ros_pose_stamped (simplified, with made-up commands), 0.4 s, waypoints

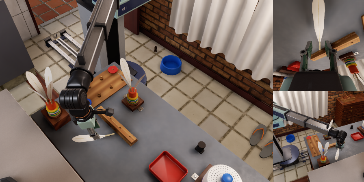R 633 -665 59, 12 16 -98, -78 62 1, 38. Base. Camera 1089 -887 915, -45 44 -78, 70 72 1
pose: {position: {x: 0.6334, y: -0.6645, z: 0.0593}, orientation: {x: -0.433, y: 0.896, z: 0.048, w: 0.088}}
gripper: {position: 0.0385}
base: {forward: 0.0000, left: 0.0000, turn_left: 0.000}

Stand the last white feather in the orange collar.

pose: {position: {x: 0.6236, y: -0.6714, z: 0.0488}, orientation: {x: -0.434, y: 0.893, z: 0.055, w: 0.106}}
base: {forward: 0.0001, left: -0.0001, turn_left: 0.000}
